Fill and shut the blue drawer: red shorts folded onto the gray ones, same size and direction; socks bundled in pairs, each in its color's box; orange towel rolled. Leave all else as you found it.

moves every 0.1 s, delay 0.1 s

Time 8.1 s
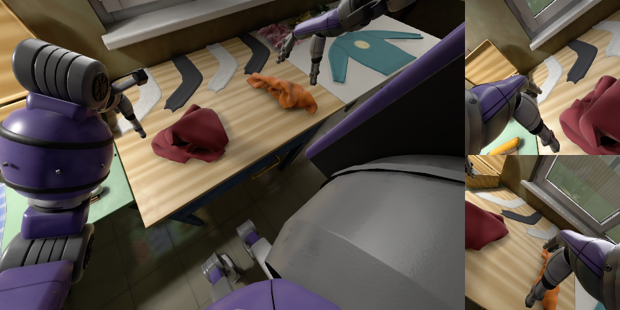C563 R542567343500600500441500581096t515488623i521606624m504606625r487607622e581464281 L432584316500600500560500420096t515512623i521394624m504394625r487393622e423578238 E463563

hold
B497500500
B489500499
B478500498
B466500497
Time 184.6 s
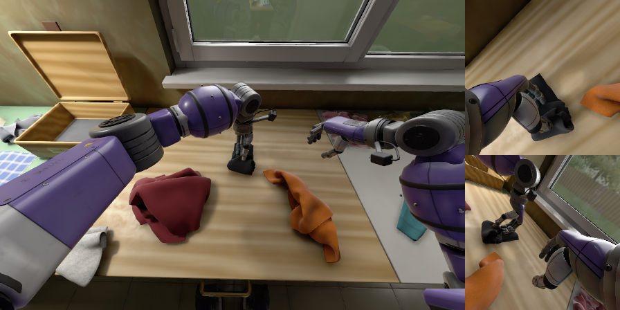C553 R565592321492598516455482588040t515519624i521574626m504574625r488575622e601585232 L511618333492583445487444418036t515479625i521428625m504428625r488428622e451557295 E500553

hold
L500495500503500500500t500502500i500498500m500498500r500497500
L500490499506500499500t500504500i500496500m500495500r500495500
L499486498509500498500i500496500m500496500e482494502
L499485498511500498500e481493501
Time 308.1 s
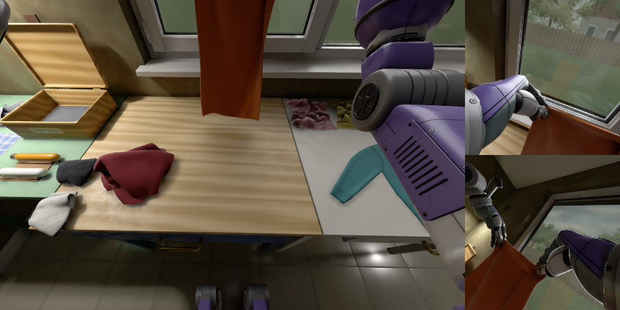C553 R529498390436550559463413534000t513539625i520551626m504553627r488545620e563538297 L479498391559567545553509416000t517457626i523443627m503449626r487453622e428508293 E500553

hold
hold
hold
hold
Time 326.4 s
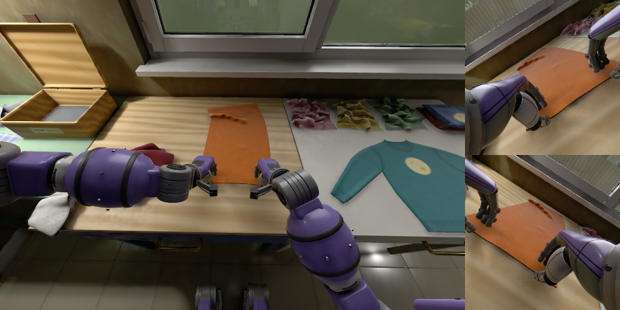C553 R523624311490599509497491600019t515529624i521564625m504564625r488565622e563606221 L481624314512599507485509402019t515470624i521436625m504435625r488435622e400554276 E500553

R500505501 L500505498
R500506500 L500506497
R500506499 L500506497
hold
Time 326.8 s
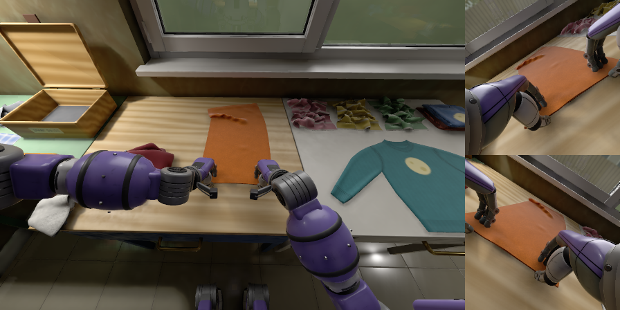C553 R523626311489599509497491600019t515529624i521564625m504564625r488565622e563606221 L481626313512599507485509402020t515470624i521436625m504435625r488435622e400555276 E500553

R500502500
hold
Lm500501500
Rt500503500i500498500m500498500r500498500 Lt500498500i500502500m500502500r500504500
Rt500505500i500496500m500496500r500495500 Lt500496500i500505500m500504500r500506500
Rm500496500 Lr500506500
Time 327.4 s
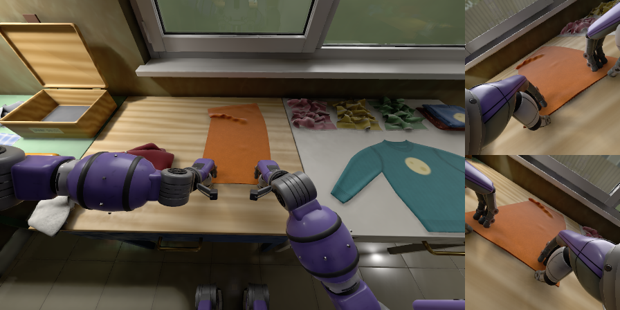C553 R523626311490599509497491600017t515531624i521563625m504563625r488563622e563606220 L481626313512599507485509402018t515469624i521437625m504436625r488437622e400556276 E500553

Rt500504500i500496500m500496500r500495500 L500501500t500497500i500505500m500504500r500506499
Rt500504500i500496500m500496500r500495500 Lt500497500i500505500m500504500r500506499
Rt500505500i500496500m500495500r500495500 Lt500496500i500505500m500504500r500506500
Rt500505500i500495500r500495500 Lt500496500i500506500m500505500r500505500
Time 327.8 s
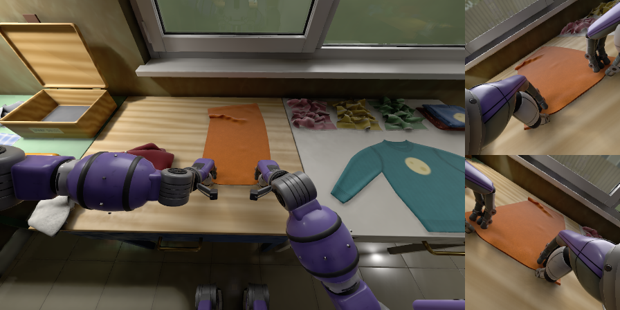C553 R523626311490599509497490600009t515535625i521558625m504560625r488557622e563606221 L481626313512599508484509402010t515466624i521443626m504439625r488444622e400556276 E500553

Rt500506500i500495500m500495500r500495500 Lt500495500i500506500m500505500r500505500
Rt500507500i500494500m500500499r500495500 Lt500493500i500507499m500506500r500506500
Rt500508499i500493499m500500499r500495500 Lt500492499i500507498m500500499
Rt500505499i500492498r500495500 Lt500493498i500504499m500503499r500504499
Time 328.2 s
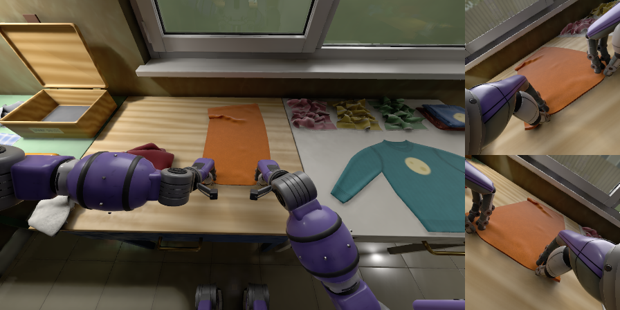C553 R523626311490599509497490600003t516538626i521554626m504559625r488551622e563606221 L481626313512599508484510402003t516464626i521450626m504442626r487450622e400555276 E500553

Rt500506498i499497499m500498500r500499499 Lt500489496i499505498m500505498
R500502500499500500500t500511496i499496498m500496499 Lt501484494i499508497m500507498
Rt501516494i499494497m500495498 Lt501483494i499509496
Rt501516494i499492497 Lm501506498
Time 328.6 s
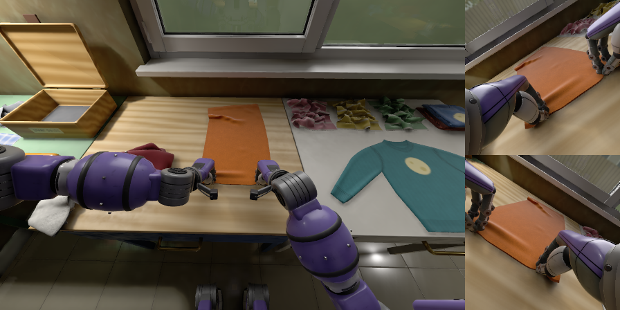C553 R523626311489599509497491600000t516542625i521551625m504558625r488549621e563606221 L481626313512599508484509402000t515460624i521451625m504444625r487452622e400555276 E500553

Lm501505498
Lt502486495
hold
hold
R500499497498499500500 L500499499498500501500e501494504
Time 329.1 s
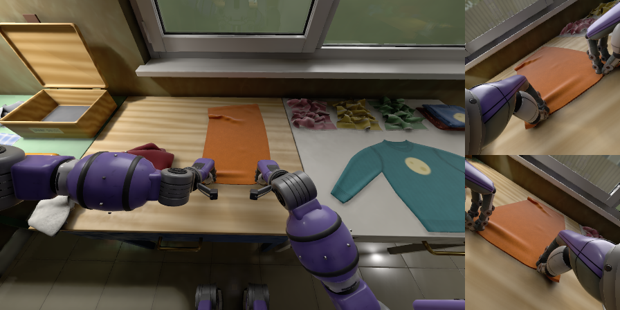C553 R523626311489599509497491600000t515544624i521552626m504558625r488549621e563606221 L481626313512599507484509402000t515459624i522452625m504444625r487453622e400555276 E500553

R500496495497499500500 L500496497496500501500
R500494493495500500500t502513495 L500494495495501501500
R499493491495500500500r500499500 L499493494495501501500
R499493490495499500500 L499493493495500500500
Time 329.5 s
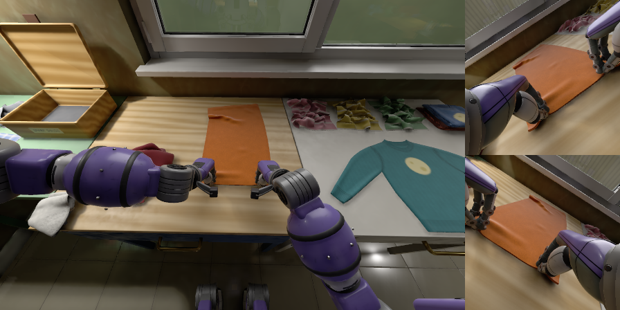C553 R522624308489599503496496600000t513545624i521552626m504555624r488549621e563606222 L481624311511599502483503401000t514458624i522451625m504448624r487453621e400553277 E500553

R499495490494499500500 L500494491495500501500
R500496489494499499500 L500496489494501501500
R500497489494500499500 L499497489494501501500
R499498491495500500500r500502500 L499498490496500501500i498507497r500496500
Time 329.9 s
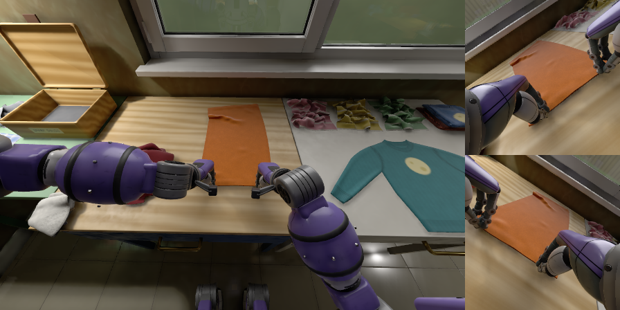C553 R522622303490599495495505600000t513545624i521552626m504555624r488549621e562606223 L481622306510599494483495402000t514458624i522451625m504448624r487453621e399551277 E500553

R499499494497500500500 L500499493497500500500t502491497i499505498m499500500
R500500497 L500500496t501499499i500501499m500498501
Rt502504498i500495498m500501500 Li500502499
Rt502501499i500497499m500501501
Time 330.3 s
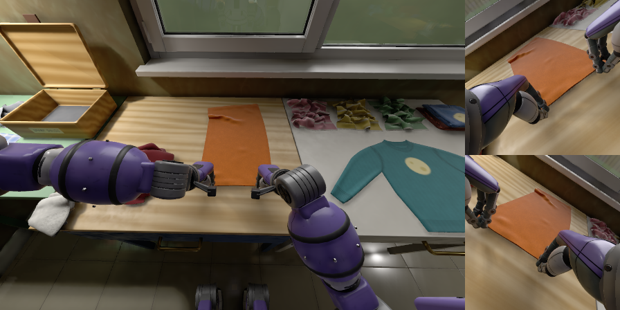C553 R522622301490599491495508600000t513545624i521552626m504555624r488550621e562607223 L480622304509599490483492402000t514458624i522449625m504447624r487449621e399550277 E500553

Ri500497499
Ri500498499m500501501r500501500
R500500503t501495501i500504501m500505501r499507501 L500501502501500500500t501504501i500495501m499494501r500493501
R500501506502500500500t501482501i501519502m500513501r499515501 L500501505502500500500t501516501i501484501m499484501r500485501
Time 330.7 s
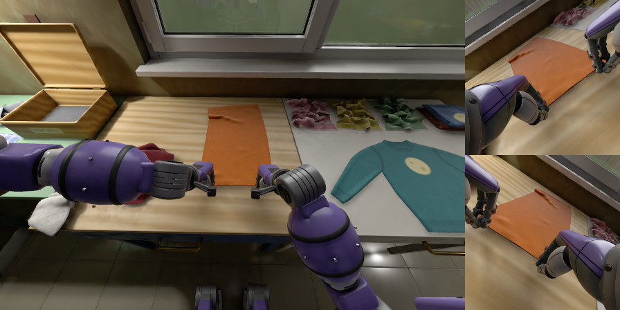C553 R522622301490599491495508600000t514543624i522552626m504557625r488551621e562607223 L480622304509599490483492402000t514459623i521449625m504446625r487449621e399550277 E500553

R500501508503500500500t501476501i501522500m500514500r500523501 L501501508503500500500t501522501i500477500m500482500r500477500
R501501509504500500500t500479500i499517500m500513500r501517500 L501501509503500500500t500519500i499484500
R501500511504500500500i499510498m500509499r501511499 L500501509503499499500i499489499m500491500r500489499
R501501511504500501500t500496500i499504499m500505500 L500501509504499499500e501499501
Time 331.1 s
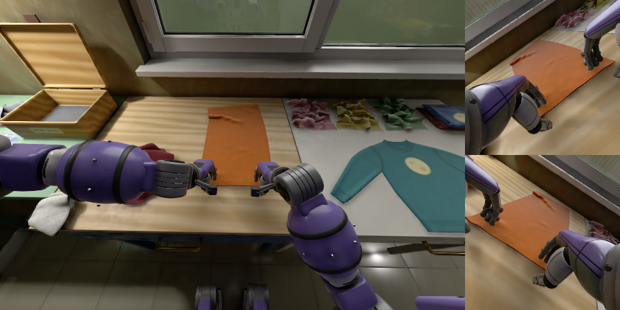C553 R522622305490599496495504600040t514519625i522574627m504573625r488574622e562606224 L481622307509599494483496402039t515481625i521428626m504427625r487426622e399550277 E500553

R501501511504501501500 L500501510504500499500m500497500
R501501510504501500500 L501501510504500500500
R500501511504500500500 L501501509504499500500i500499500
R500501511504500500500 L500500509504499499500
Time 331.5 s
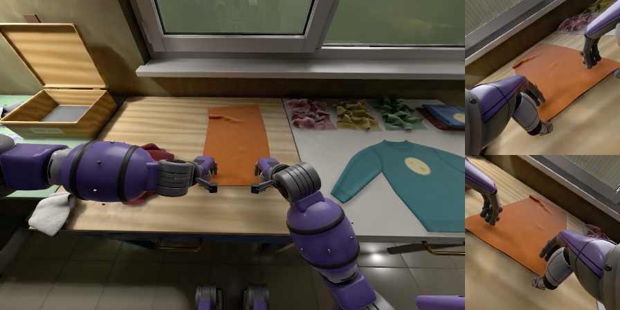C553 R523623310490599501496498600045t514517625i521577626m504576625r488577621e562606225 L481623312510599500483502401045t515483624i521424625m504423625r487423621e400551278 E500553

R501501508503501500500 L500501508503500499500
R500501505502500500500 L500501505502500500500
R500500503501500500500
hold
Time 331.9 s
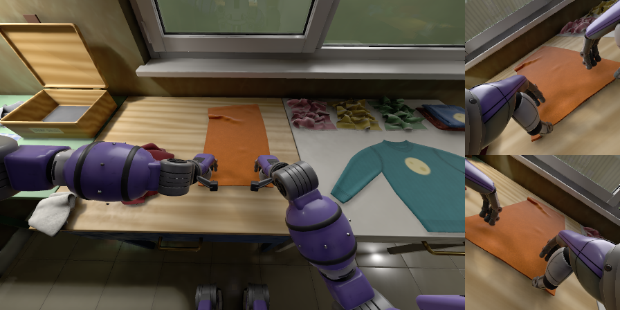C553 R523623313490599505496494600045t514517625i521577626m504576625r488577621e562606226 L481623315511599504484506401045t515484624i521423625m504423625r487423621e400552278 E500553

L500500500
hold
R500501500 L500501500
R500503500 L500503500
R500505500 L500505500
R500505500 L500505500
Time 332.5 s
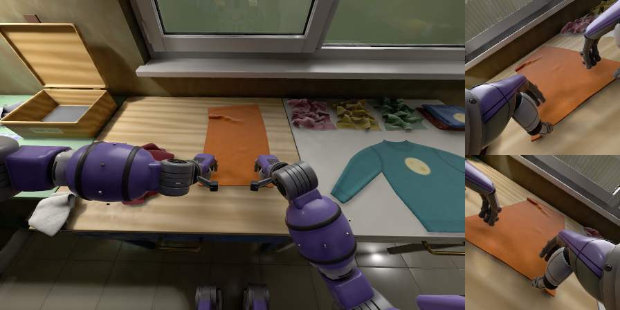C553 R523624314490599505497494600045t514517625i521577626m504576625r488577621e562606226 L481623315511599504484506401045t515484624i521423625m504423625r487423621e400552277 E500553

R500505500 L500505500
R500506500 L500505500
R500506500 L500505500
L500503500
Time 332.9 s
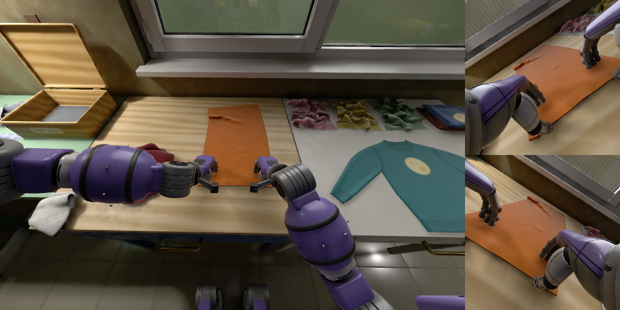C553 R523626314490599505497494600045t514517625i521577626m504576625r488577621e562606225 L481626315511599504484506401045t515484624i521423625m504423625r487423621e401554277 E500553

hold
Rm500501500 L500501500
Rt501499500
Rt501504500i500496500m500497500r500497500 Lt500497500i500502500m500502500r500503500
Rt501506500i500494500m500495500r500495500 Lt500495500i500505500m500505500r500505500
Ri500494500
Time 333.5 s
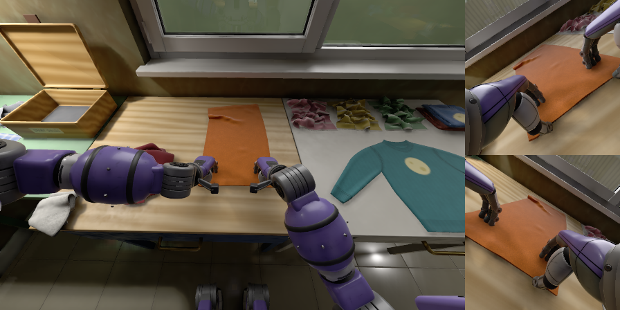C553 R523626314490599505496494600041t515519625i521575626m504575625r488575621e562606225 L481626315511599504484506401043t515482624i521424625m504424625r487425621e401554277 E500553

Rt500505500i500493500m500495500r500495500 Lt500496500i500504500m500505500r500505500
Rt500505500i500493500m500495500r500495500 Lt500496500i500504500m500505500r500505500
Ri500493499m500495500r500495500 Lt500496500i500504500m500505500r500505500
Rt500505499i500493499m500495500r500495500 Lt500496500i500504500m500505500r500505500
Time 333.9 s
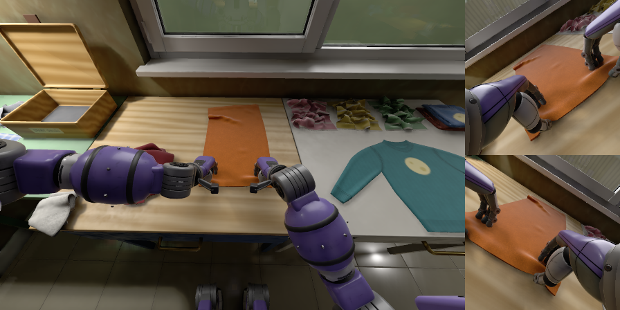C553 R523626314490599505497494600028t515525625i521566626m504569625r488569621e562606225 L481626315511599504484506401032t515477624i521430625m504430625r487431621e401554277 E500553

Rt500505500i500494500m500496501r500495500 Lt500496500i500504500m500505500r500505500
Rt500505500m500495500r500495500 Lt500496500i500504500m500505500r500505500
Ri500495500m500495500r500495500 Lt500496500i500504500m500505500r500505500
Rt499505500i500494500m500495500r500495500 Lt500495500i500505500m500505500r500505500
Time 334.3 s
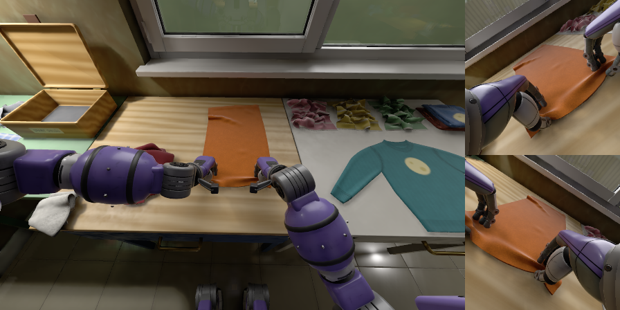C553 R523626314490599506496494600016t516531625i521560626m504564625r488563622e562606225 L481626315511599504484506401022t515473624i521435625m504435625r487438621e401554277 E500553

Rt499505500i500494500m500495500r500495500 Lt500495500i500505500m500505500r500505500
Rt500506500i500493500m500495500r500495500 Lt500495500i500505500m500505500r500505500
Rt500507500i500493499m500494500r500495500 Lt500495500i500505500m500505500r500505500
Rt500507499i500492498m500494499r500495500 Lt500494500i500505500m500506500r500505500
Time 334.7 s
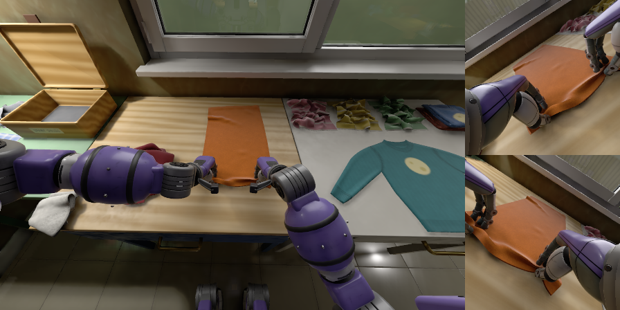C553 R523626314490599506496494600008t515534625i521554627m504559626r488556622e562606225 L481626315511599504484506401013t515468625i521441625m504439626r487444622e401554277 E500553

Rt500509499m500494499r500495500 Lt500493499i500505500m500501499r500505500
Rt500504499i499496499m500493499r500495500 Lt499492499i500506500r500506500
Rr500495500 Lt499496499i500506500r501506500
Rm500494500 Li500507499
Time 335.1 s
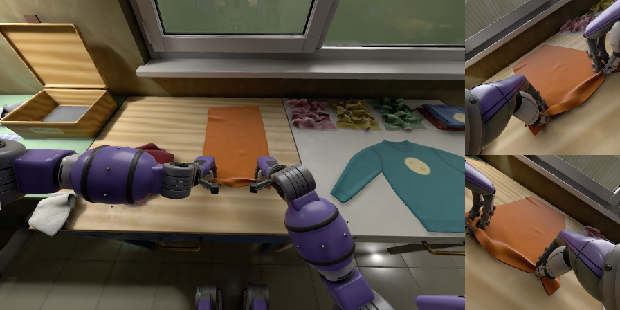C553 R523626314489599506497494600003t515535626i522553626m504554626r488550622e562606225 L481626315511599504484506402009t515467626i521446626m504439626r487449622e401554277 E500553

Rm500494499 Lt500491497i500505498m500502499r501500499
Rt500509497i500494498m500498498 Lt500485496i499506497m500503499r500499499
Rt501516496i499491497m500497498 Lt501480494i499509497m500505499
R501503499t502521494i499489496m500496498 Lt501481494i499510496
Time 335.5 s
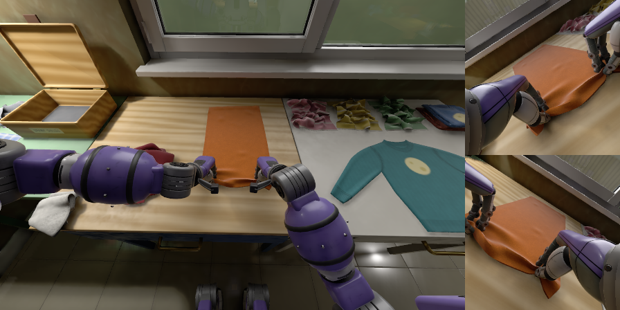C553 R523626314489599506496494600002t515535626i521551626m504552626r488547622e562606225 L481626315511599504484506401006t516465625i521448626m504440625r488450622e401554277 E500553

Rt502521493i499488495m500495497
Lt501481494m500504498r500501500
Rt501520493
hold
hold
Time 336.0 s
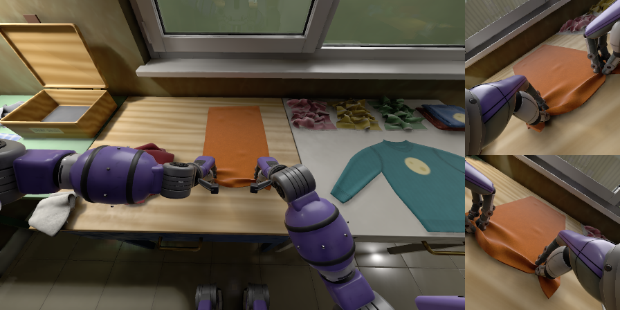C553 R523626314489599506496494600000t516537625i524552626m503551625r488547622e562606225 L481626315511599504484506401005t516463625i522447626m504441625r487450622e401554277 E500553

R500497501497500500500 L500497502497500500500
R500492502493499500500 L500491504494501501500
R500489505490499500500 L500488506490501502500
R500487506488499499500 L501487507488501502500e505478512
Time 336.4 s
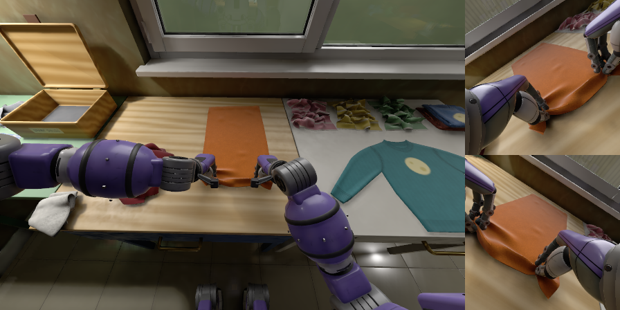C553 R523624314489599499496501600000t516538625i524552626m503551625r488547622e562606228 L481624315510599498483500401003t516462625i522446626m504443624r487450622e401552278 E500553

R499488507487498499500e502493538 L501488508487501502500e507478512
R500491509487498499500e507489539 L501491509487502502500e508482511
R501494511487499499500e503488536 L501493511487502502500e510485511
R501495513487499500500m501496499e502487535 L501494513487501502500
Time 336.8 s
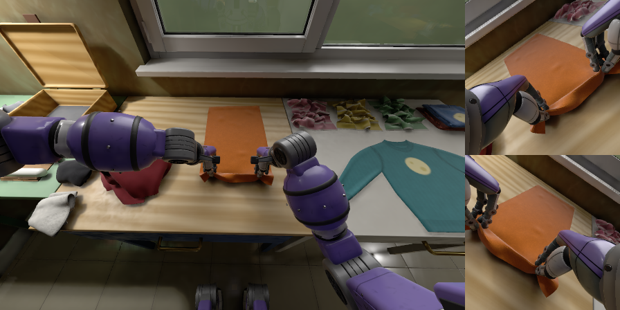C553 R523620316491598480494520598000t516538625i524552626m503551624r488547622e562603243 L481619318506597479481480404002t515462625i522446626m504443624r487451622e404543283 E500553

R500496513487499500500e503485533 L501497513488501502500
R501498513487499499500e499485530 L501499512488501502500
R501500512487498499500e495486526 L501500512487501502500
R500502512487498500500e497485526 L501502513487502502500
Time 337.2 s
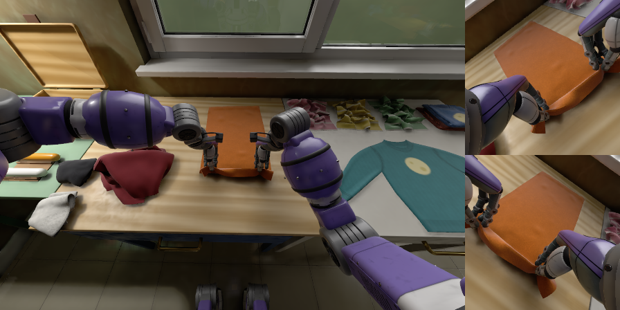C553 R523618321492592461493539592000t516538625i524551626m504551625r488547622e562597257 L481618323503592460481462410002t515462625i522447626m504443624r487451622e410539288 E500553

R500504513488499500500e501483526 L501503513488502502500
R501505513488499500500e502481525 L501506512488501502500
R501507513488499499500e500479525 L501507513488501502500
R500508513488499499500e498479524 L501508513488501502500
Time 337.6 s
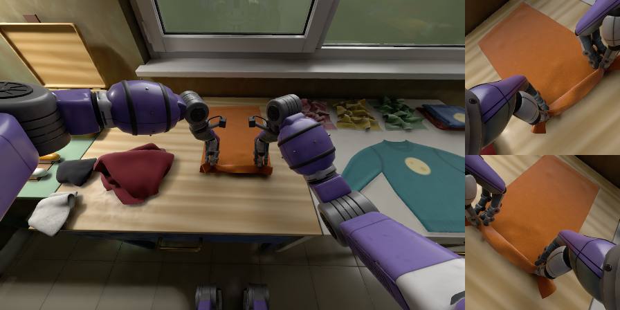C553 R523620326494582443491556582000t516537625i524551626m504550625r488547622e562590269 L482620328499582443480444419002t515462625i522447626m504443624r487451622e418541292 E500553

R500508511491499500500e497483519 L501508511491501502500
R501506508494499500500e497488513 L501507508493501501500
R501503504497500500500e498493507
R500500501499500500500 L500501501
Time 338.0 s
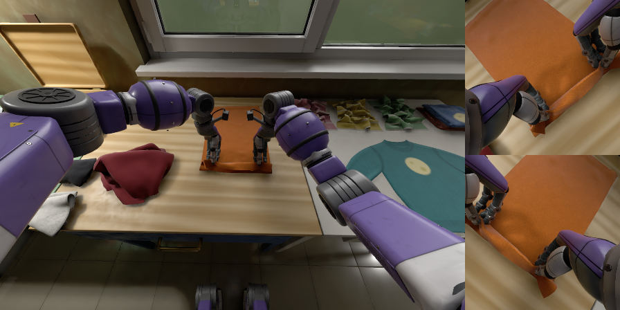C553 R524622330495574433490567574000t516537625i524551626m504550625r488547622e560582277 L482622332497574433480434428002t515462625i522447626m504443624r487451622e429545295 E500553

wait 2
R500501500
hold
R500500503 L500500503
R500499508 L500499508
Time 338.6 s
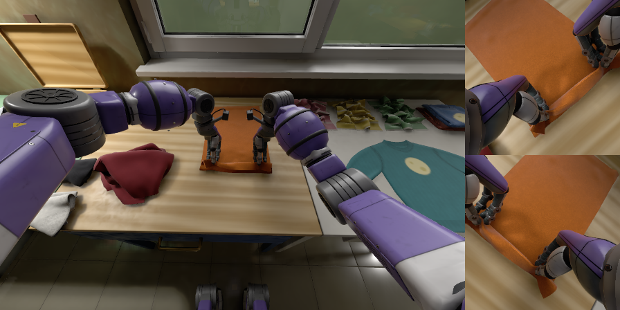C553 R524622330495574433490567574000t516537625i524551626m504550625r488547622e560581278 L482622332497574433480434428002t515462625i522447626m504444624r487451622e429545295 E500553

R501499512e500490509 L501499512
R501500513501500500500e502489509 L501500512
R502502512502500500500e501492506 L501502511502500500500
R501504511503500500500e499495504 L501504512503500500500
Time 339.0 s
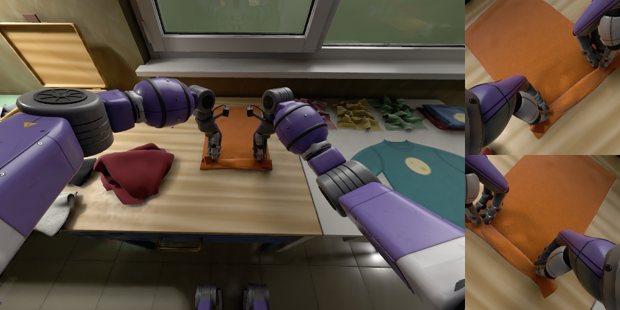C553 R524622334495574433490566574000t516537625i524551626m504550625r488547622e560577281 L482622336497574433480434428002t515462625i522447626m504444624r487451622e433546296 E500553

R500504508503501500500 L500504509502500500500
R500502504
L500501500501500500500
hold
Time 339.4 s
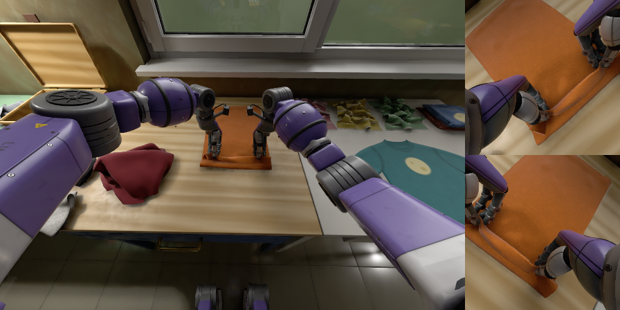C553 R524623338495576435491564576000t516537625i524551626m504550625r488547622e559576282 L483623340497576435481436426002t515462625i522447626m504443624r487451622e436547296 E500553

hold
R501499500502500500500t501518494i497490496m500498499r500501500 L500499501502500500500t502485494i499510496r500499500
R500498501505500501500t500502499i498504501m499511502r498514503 L500498502505499499500t501500500i500496501m500489503r499486503
R500496502507500501500t499475501i499529503m499534503r498534504 L500497502507499499500t500526502i500476503m500470504r498466503
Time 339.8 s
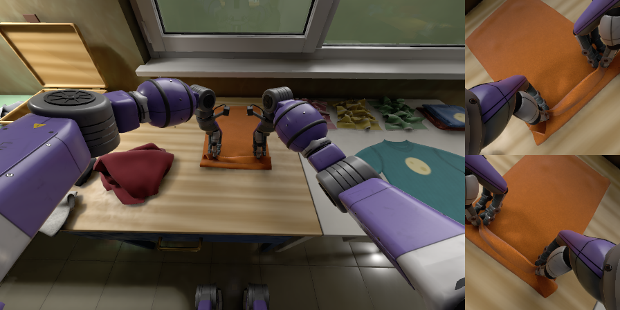C553 R524623338495577436491563577000t516537625i523551626m504550625r488548622e560576282 L483623340497577436480437425002t515462625i522447626m504443624r487450622e435546296 E500553

R501495504509501500500t500459500i501540501m500544501r498543500 L499496503509499499500t500542500i500458500m500466502r500456499
R501496505510501500500t500461499i499537498m501531499r501530498 L500495504509499498500t500538499i499466499m500467498r502469497
R500498505509501501500i498524496m501521498r503520497 L500498505509499498500i499477496m500473496r502478497
R501500505509501501500i497517496m501518497r503518495 L500500506509499498500i499484496m500479496r501482496
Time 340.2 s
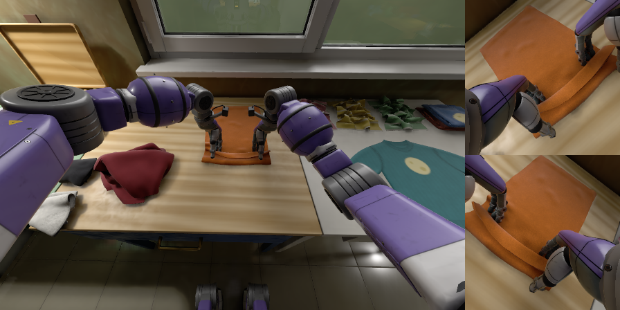C553 R524621340494585447491552585070t515502626i523587628m504587627r486587624e564579280 L483621342500585447480448417071t515499626i522412628m504412626r487411623e429544296 E500553

R501499505509501500500t500498499i498513496m500516497r502516495 L499499505509499498500t500502499i499488496m500484497r501486496
R500497504509501500500m500512497r501512496 L499498503509499499500i499492498m500490499e489493497
R500496503509501501500i500502499r499501500 L500496503508499499500i500501501r500499500
R501495502509501501500i501496502m500498501r499494502 L501495502509499498500i501505502m500501501r499506502
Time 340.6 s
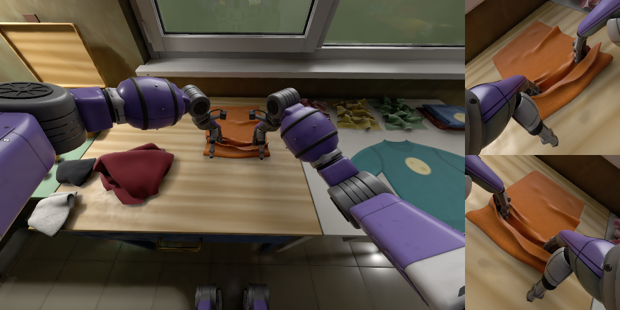C553 R525620342493591460492540591096t515495625i520605623m504606623r489607619e567582275 L483620344503591460481461410096t515505624i520395623m504391623r489393619e423541294 E500553

R501495501509502501500i501494502m500493502r499493503 L500494501509499498500m500508502r499507502
R500494500509501501500m500492502 L499494500509499498500m500510502
R500493499509501500500 L499493499509499498500i500501500r500502501
R500492498509501500500 L500492497509499499500
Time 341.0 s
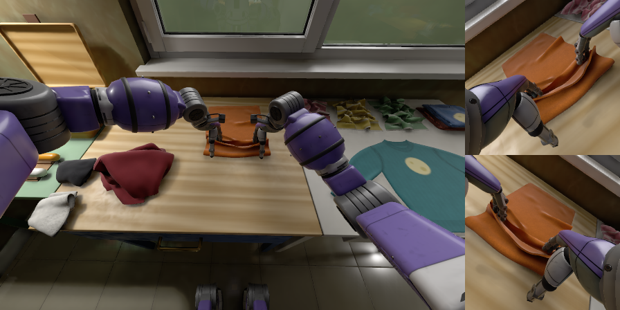C553 R525618343491596473493526596091t515494624i521600625m504601625r488601621e570585271 L483618345506596473481474405092t515506624i521400625m504397625r488399621e418539292 E500553

R500491496509501501500 L500491496509499499500
R500490494509501501500 L499490495509499498500
R500490494509501500500 L499490495509499498500
R500492494508501500500 L499492495508499499500e491497495
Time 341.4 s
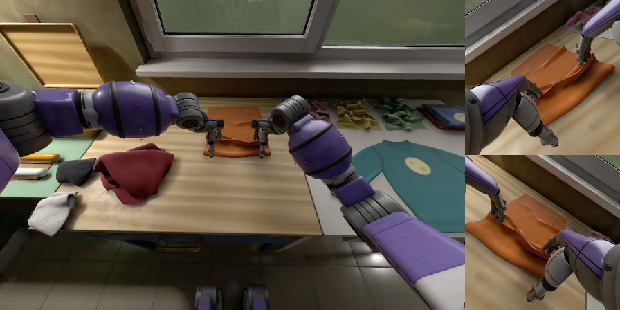C553 R525614342490599487495512599090t515494624i521599625m504599625r488600622e574587267 L483614344508599486482488402091t515506624i521400625m504400625r488400622e413538290 E500553

R499494496505500500500 L500494495505499499500
R500497498502500500500
L500500500500500500500
L500500500
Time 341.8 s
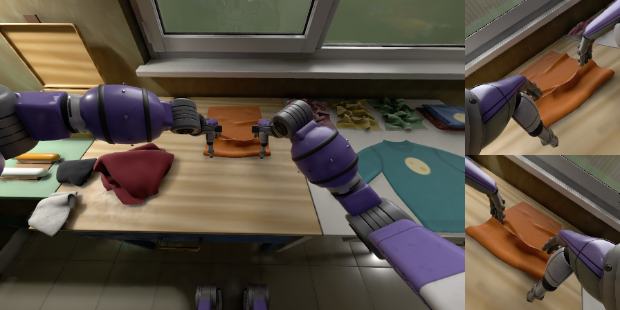C553 R525611341490599496495504600090t515494624i521599625m504599625r488600622e576588264 L483611342510599495483496401091t515506624i521400625m504400625r488400622e410538288 E500553

hold
hold
hold
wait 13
R500500503499500500500 L500501503499500501500
